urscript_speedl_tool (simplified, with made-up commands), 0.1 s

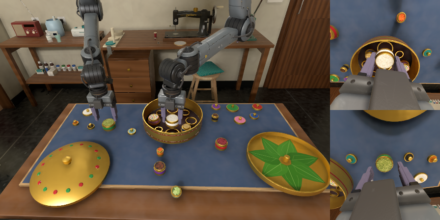R -270 527 653, 0 100 0, -100 0 5, 70. L 15 494 592, 0 100 0, -98 0 21, 52. Base. Camera 596, -2 60 80, 100 3 0

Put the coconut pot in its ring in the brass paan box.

right: speedl(in_tool([0.000, 0.003, 0.015, 0.00, 0.00, 0.00]), a=5)
right: rq_move(65)
left: speedl(in_tool([0.001, 0.005, 0.056, 0.00, 0.00, 0.00]), a=5)
left: rq_move(139)
set_base([0.000, 0.000, 0.00])
